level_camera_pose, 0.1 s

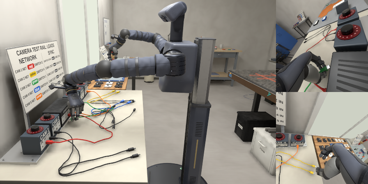R -192 246 1570, -5 100 -5, -76 0 65, 34, tips 15 22 124, 23 71 125, 6 71 125, -10 40 66, -21 39 59. L -355 495 1033, -5 100 -4, -61 0 79, 9, tips 15 -35 124, 24 -59 125, 6 -59 124, -10 -40 61, -21 -39 55. Base. Camera 544, 0 31 95, 100 -1 0
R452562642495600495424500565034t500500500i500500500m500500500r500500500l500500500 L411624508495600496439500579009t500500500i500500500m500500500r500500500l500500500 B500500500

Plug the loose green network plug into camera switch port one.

Rl499500499 L415618509494600497457500590000t502479492i497512495m499511494r500500498l500500498
